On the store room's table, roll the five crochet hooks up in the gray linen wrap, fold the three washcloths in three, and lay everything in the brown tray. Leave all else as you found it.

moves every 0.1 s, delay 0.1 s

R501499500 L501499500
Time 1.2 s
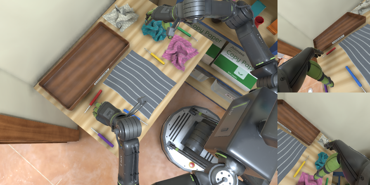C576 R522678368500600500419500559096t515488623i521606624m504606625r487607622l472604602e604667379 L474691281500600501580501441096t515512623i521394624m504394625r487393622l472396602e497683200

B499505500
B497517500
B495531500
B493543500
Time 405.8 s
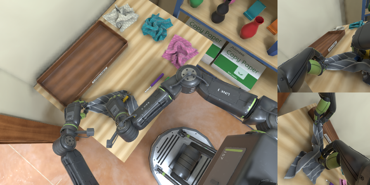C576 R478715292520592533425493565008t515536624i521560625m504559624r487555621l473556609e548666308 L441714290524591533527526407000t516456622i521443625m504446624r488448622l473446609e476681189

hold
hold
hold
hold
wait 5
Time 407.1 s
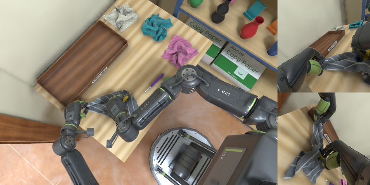C576 R478715292520592533425493565008t515536624i521560625m504559624r487555621l473556609e548666308 L441714290524591533527526407000t516456622i521443625m504446624r488448622l473446609e476681189

hold
hold
hold
hold
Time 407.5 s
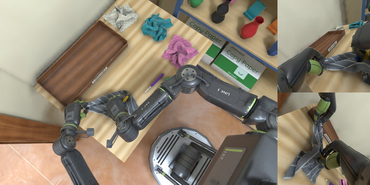C576 R478715292520592533425493565008t515536624i521560625m504559624r487555621l473556609e548666308 L441714290524591533527526407000t516456622i521443625m504446624r488448622l473446609e476681189

hold
hold
hold
hold
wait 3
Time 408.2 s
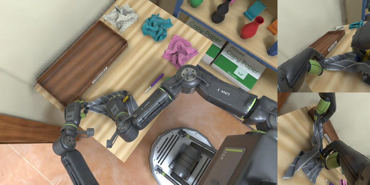C576 R478715292520592533425493565008t515536624i521560625m504559624r487555621l473556609e548666308 L441714290524591533527526407000t516456622i521443625m504446624r488448622l473446609e476681189

hold
hold
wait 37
Rt500503499
hold
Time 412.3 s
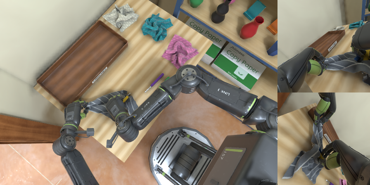C576 R478715292520592533425493565008t515536624i521560625m504559624r487555621l473556609e548666308 L441714290524591533527526407000t516456622i521443625m504446624r488448622l473446609e476681189

hold
hold
hold
hold
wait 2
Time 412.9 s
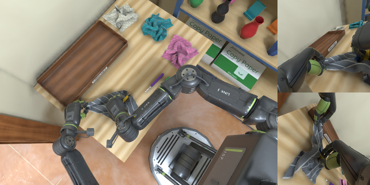C576 R478715292520592533425493565007t515537623i521560625m504559624r487555621l473556609e548666308 L441714290524591533527526407000t516456622i521443625m504446624r488448622l473446609e476681189

hold
hold
hold
hold
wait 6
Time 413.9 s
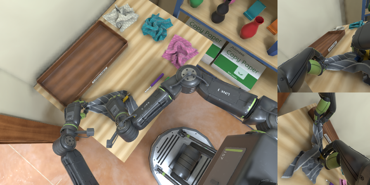C576 R478715292520592533425493565007t515537623i521560625m504559624r487555621l473556609e548666308 L441714290524591533527526407000t516456622i521443625m504446624r488448622l473446609e476681189

hold
hold
hold
hold
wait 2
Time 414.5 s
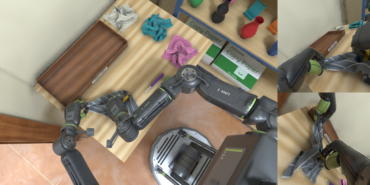C576 R478715292520592533425493565007t515537623i521560625m504559624r487555621l473556609e548666308 L441714290524591533527526407000t516456622i521443625m504446624r488448622l473446609e476681189

hold
hold
hold
hold
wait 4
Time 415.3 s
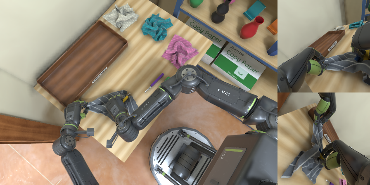C576 R478715292520592533425493565007t515537623i521560625m504559624r487555621l473556609e548666308 L441714290524591533527526407000t516456622i521443625m504446624r488448622l473446609e476681189

R502499501
R503499502499502501500 L501499499
R505498504498505502500 L501498498
R506498506498507502500 L500498497
R507498507499507502500 L500498497
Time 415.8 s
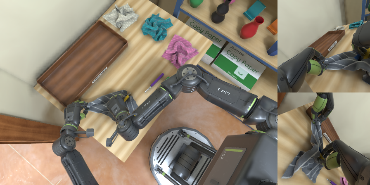C576 R480715293520593530429493570007t515537623i521560625m504559624r487555621l473556609e548666309 L441714290524591533527526407000t516456622i521443625m504446624r488448622l473446609e476681188

R508498507499508502500 L499499496
R509497508498509502500 L499498496
R509497508498508502500 L499498495
R510498509498507501500 L499498495
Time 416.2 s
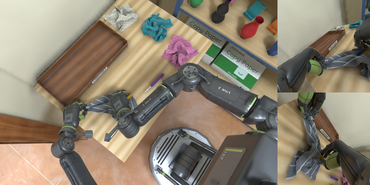C576 R483715296521594525438492578007t515537623i521560625m504559624r487555621l473556609e550667311 L440714288524591533527526407000t516456622i521443625m504446624r488448622l473446609e475681187

R511498509499506501500 L498498495
R511498509499506501500t502503499 L498498495
R511498508499505501500e505498507 L498498495
R511498508499505501500e505494508 L498498495
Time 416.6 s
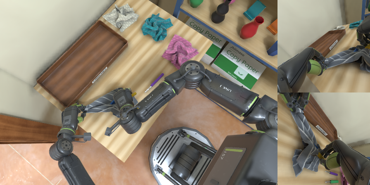C576 R486715299521595522445493583007t515537623i521560625m504558624r487555621l473556609e552668313 L439714286524591533527526407000t516456622i521443625m504446624r488448622l473446609e475681186

R511498508500504501500t500504499i500496499m500499500e505493508 L498497495
R511498508500503501500t500503499i500497499e506493509 L499498495
R510497507499503501500t500504499i500496499e505493508 L499498496
R510498506499503500500t500505499e505494507 L499498496
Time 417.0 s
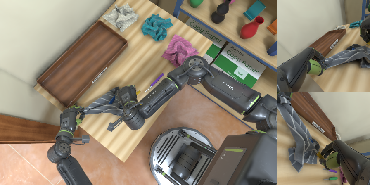C576 R491714303521596520450493586007t516537623i521560625m504558624r487555621l473556609e555665318 L437713284524591533527526407000t516456622i521443625m504446624r488448622l473446609e475681184

R509498506500502500500e504493506 L499497496
R509498505e504492506 L499498496
R508499504e505495506 L499499497
R506499503e503494504 L500498498
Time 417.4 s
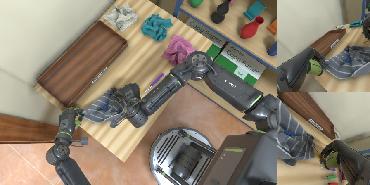C576 R494714305521596520451493587007t515537624i521560625m504558625r487555621l473556609e557662320 L436713282524591533527526407000t516456622i521443625m504446624r488448622l473446609e475680184

Re501495502 L501498499
hold
hold
hold
